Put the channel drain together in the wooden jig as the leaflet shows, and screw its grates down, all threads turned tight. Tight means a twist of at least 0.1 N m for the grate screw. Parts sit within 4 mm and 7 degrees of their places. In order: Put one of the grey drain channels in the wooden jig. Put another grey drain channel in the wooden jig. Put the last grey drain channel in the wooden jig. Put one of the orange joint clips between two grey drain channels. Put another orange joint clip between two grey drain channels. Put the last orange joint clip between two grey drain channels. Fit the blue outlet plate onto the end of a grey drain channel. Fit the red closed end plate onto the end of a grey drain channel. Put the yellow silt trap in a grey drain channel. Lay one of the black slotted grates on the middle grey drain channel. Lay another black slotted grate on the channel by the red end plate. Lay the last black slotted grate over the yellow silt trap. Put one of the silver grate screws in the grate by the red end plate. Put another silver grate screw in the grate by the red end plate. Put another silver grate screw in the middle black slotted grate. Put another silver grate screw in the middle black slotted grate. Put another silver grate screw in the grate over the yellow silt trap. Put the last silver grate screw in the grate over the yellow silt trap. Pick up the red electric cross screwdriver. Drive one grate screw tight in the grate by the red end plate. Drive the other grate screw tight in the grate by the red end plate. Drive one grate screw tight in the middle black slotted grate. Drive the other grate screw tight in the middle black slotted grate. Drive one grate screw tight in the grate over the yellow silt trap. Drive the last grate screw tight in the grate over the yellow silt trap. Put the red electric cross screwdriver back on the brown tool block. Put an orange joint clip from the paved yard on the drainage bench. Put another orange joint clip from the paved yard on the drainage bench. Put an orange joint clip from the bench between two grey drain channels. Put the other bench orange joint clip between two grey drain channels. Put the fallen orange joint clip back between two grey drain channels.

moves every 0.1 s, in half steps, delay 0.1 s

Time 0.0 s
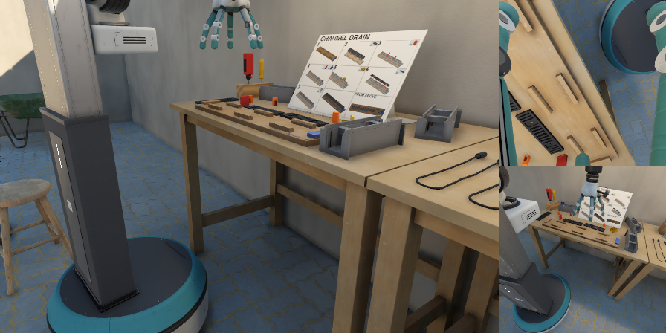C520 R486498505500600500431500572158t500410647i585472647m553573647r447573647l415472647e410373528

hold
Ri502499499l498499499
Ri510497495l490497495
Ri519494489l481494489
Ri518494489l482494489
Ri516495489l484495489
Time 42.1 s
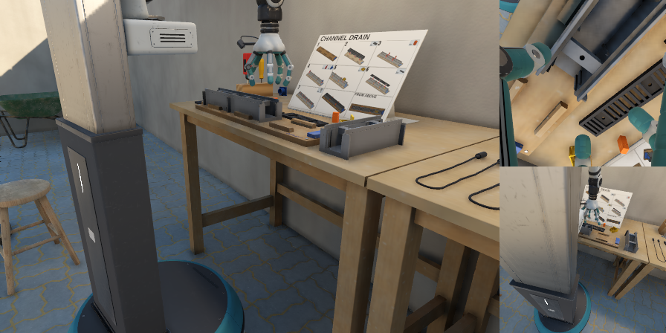C520 R516527530500600501596500527096t500444647i609465633m533545647r467545647l388464630e465380506

R577502404498548499500l500500499
R577502404500548498500
R576504402500548500500
R576504402498546500500
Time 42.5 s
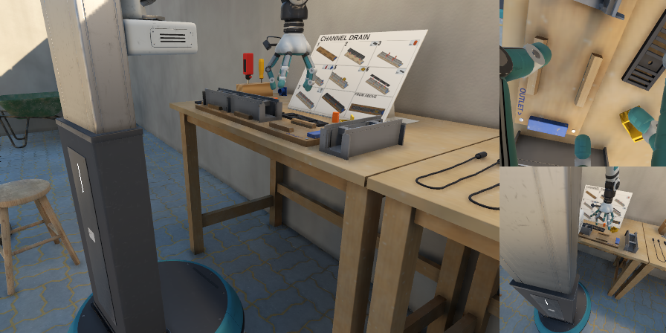C520 R536528506500600501599500486096t500444647i609465633m533545647r467545647l390464632e477385495

R577502404498546499500l498499498
R577502406498548499500l498499498
R577502406498548499500
R577504404500546498500l496499496
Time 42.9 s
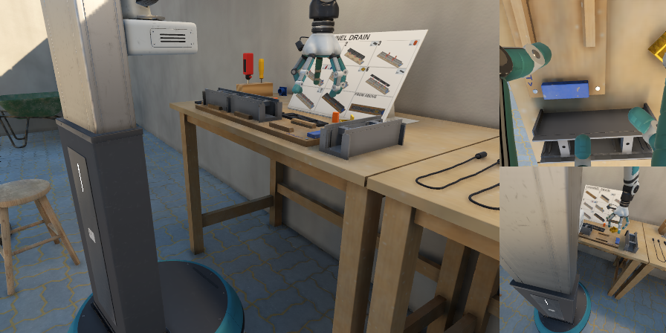C520 R553529484500600500587500451096t500444647i609465633m533545647r467545647l391465633e486392485

R573504407500546498500
R568502412500544498500
R561500423498538499500l498499498
R545500443498528499500
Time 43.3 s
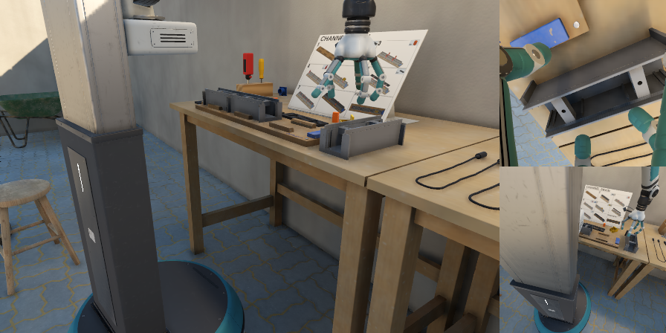C520 R569531464500600500566500425096t500444647i609465633m533545647r467545647l391465633e494402476

R528500464500518498500
R510498483500510498500l496499496
hold
hold
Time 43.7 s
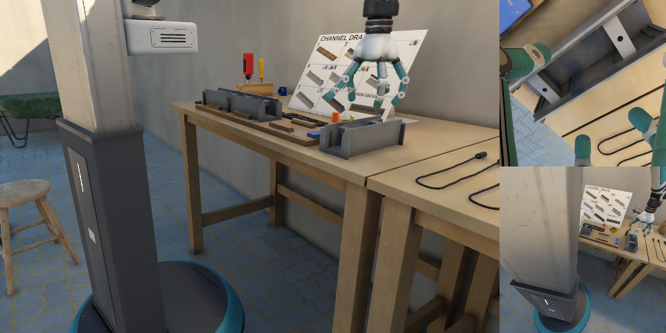C520 R574531457500600500556500417096t500444647i609465633m533545647r467545647l391465633e496405474

R499498502500498500500
hold
hold
hold
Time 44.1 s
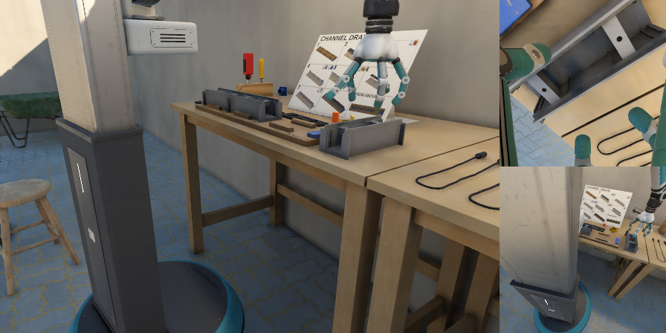C520 R575531457500600500556500417096t500444647i609465633m533545647r467545647l391465633e496405474

hold
R496496501
R494496501
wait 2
R498496500
hold
R496508501
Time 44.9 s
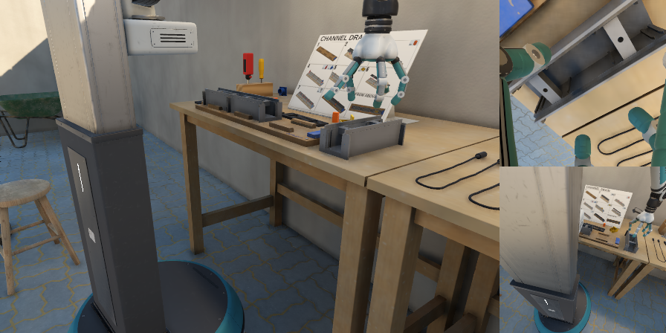C520 R574531457500600500556500417096t500444647i609465633m533545647r467545647l391465633e496404474

R495530503
R495546503
R495550503
R497544503
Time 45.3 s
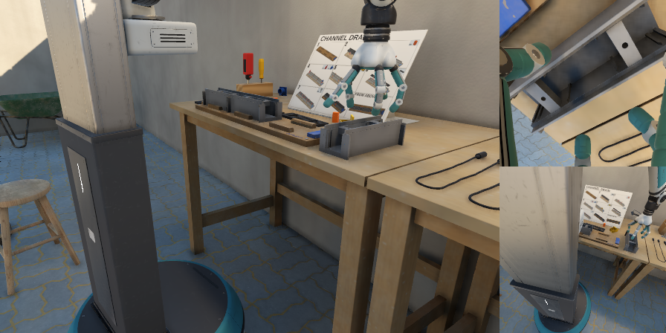C520 R574538458500600500556500417096t500444647i609465633m533545647r467545647l391465633e499409474

R496536501
R496524501
hold
hold
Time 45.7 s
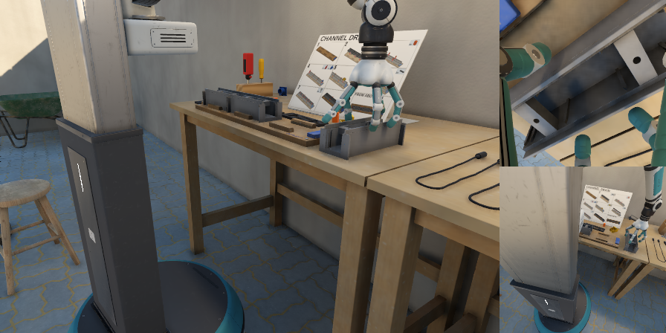C520 R574546458500600500556500417096t500444647i609465633m533545647r467545647l391465633e501412473

hold
Rt500504500m498497500r502497500
Rt500507500m496494500r504494500
Rt500510500m494492500r506492500
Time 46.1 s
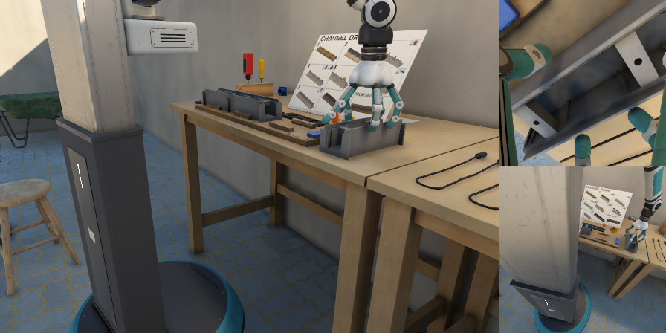C520 R574546458500600500556500417090t500447647i609465633m532543647r469543647l391465633e501412473

Rt500511500m493491500r507491500
Rt500501500m499499500r501499500
Rt500506499i503499498m496495499r503495499l497499497
Rt500514495i500500499m493490496r507489496l500500499
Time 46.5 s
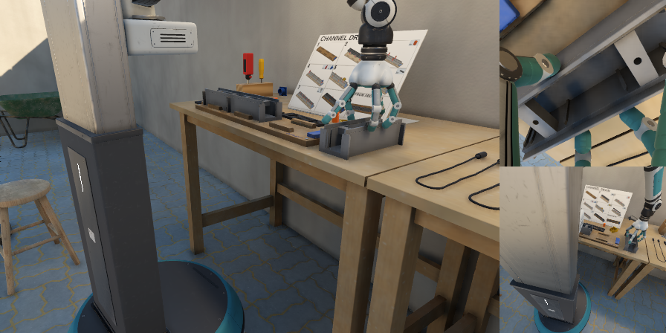C520 R574546458500600500556500417076t500454647i610464632m527537647r473537647l391465633e501412473

Rt500525491i497501503m487482493r513482493l503501502
Ri494502505m488483494l505501504
Rt500523492i494502505m489483494r512482494l505501504
Ri494502505r510482494
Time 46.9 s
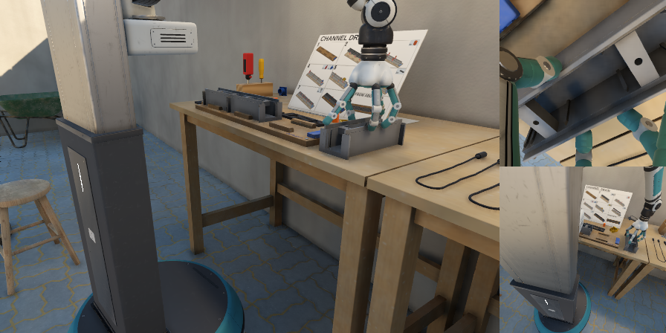C520 R574546458500600500556500417070t500458646i607465635m525536646r476536646l395466636e501412473

Ri494502505l505501504
Rm490482494
hold
R498494499
R498488499
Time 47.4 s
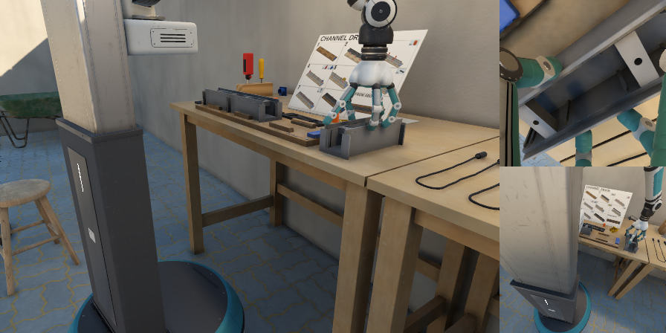C520 R574546458500600500556500417070t500457646i605466636m525536646r476536646l395466636e501412473

R498484500
R496472501
R495456503500498500500
R485442512500484500500
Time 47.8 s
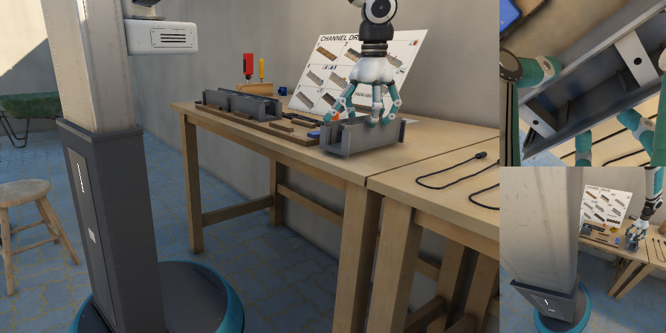C520 R573542458500600500556500417070t500457646i605466636m525535646r475535646l395466636e499409474

R468434529500464500500
R446438547500442500500
R430452563500424500500
R420472574500416500500i495502504m491482494r509482494l505502504
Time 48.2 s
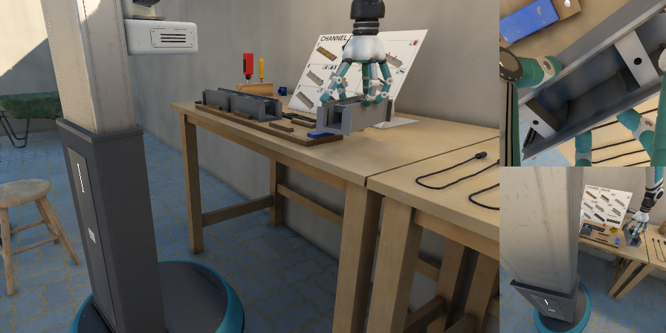C520 R565529466501600500581499441070t500457646i605466637m525535646r475535646l395465636e489396480

R417494577500412500500
R417510577500412502500
R418520577500414502500
R425520571500420502500
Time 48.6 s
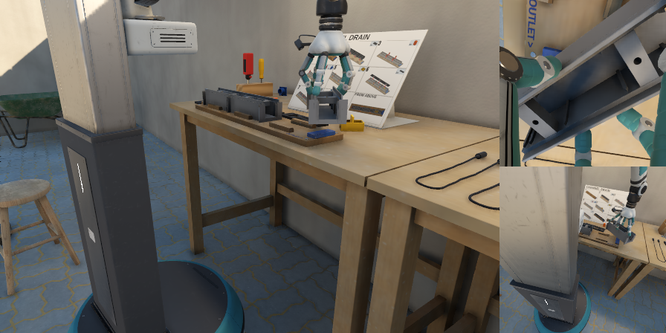C520 R547529484501600500600499504070t500457646i604466637m525535646r475535646l396466637e481388488

R437516561500432500500
R452512547500448500500m492482494
R467508533500464502500
R480502518500480502500
